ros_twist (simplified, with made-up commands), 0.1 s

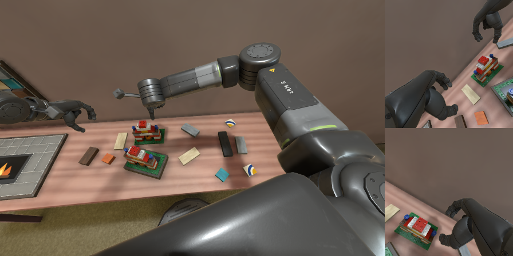R 520 -3 201, 4 15 -99, 97 -25 0, 50, tips 15 14 124, 24 79 125, 7 79 125, -10 41 62, -22 38 57. L 510 248 241, 0 -1 -100, -87 49 0, 45, tips 15 -17 124, 24 -77 125, 6 -77 125, -10 -40 66, -21 -39 59. Base. Head -20 54. Camera 62 -24 663, 55 -20 -81, -34 -94 0

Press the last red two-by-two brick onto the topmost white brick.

right_twist: {linear: {x: -0.002, y: -0.034, z: 0.048}, angular: {x: 0.00, y: 0.00, z: 0.00}}
right_gripper: {position: 0.050}
right_thumb: {thumb_x: 0.000, thumb_y: 0.000, thumb_z: 0.000}
right_index: {index_x: 0.000, index_y: 0.000, index_z: 0.000}
right_middle: {middle_x: 0.000, middle_y: 0.000, middle_z: 0.000}
right_ring: {ring_x: 0.000, ring_y: -0.002, ring_z: 0.012}
right_little: {little_x: 0.003, little_y: 0.002, little_z: 0.009}
left_twist: {linear: {x: 0.000, y: 0.000, z: 0.000}, angular: {x: 0.00, y: 0.00, z: 0.00}}
left_gripper: {position: 0.045}
left_thumb: {thumb_x: 0.000, thumb_y: 0.000, thumb_z: 0.000}
left_index: {index_x: 0.000, index_y: 0.000, index_z: 0.000}
left_middle: {middle_x: 0.000, middle_y: 0.000, middle_z: 0.000}
left_ring: {ring_x: 0.000, ring_y: 0.000, ring_z: 0.000}
left_little: {little_x: 0.000, little_y: 0.000, little_z: 0.000}
cmd_vel: {linear: {x: 0.000, y: 0.000}, angular: {z: 0.00}}
head: {pan: 0.00, tilt: 0.00}
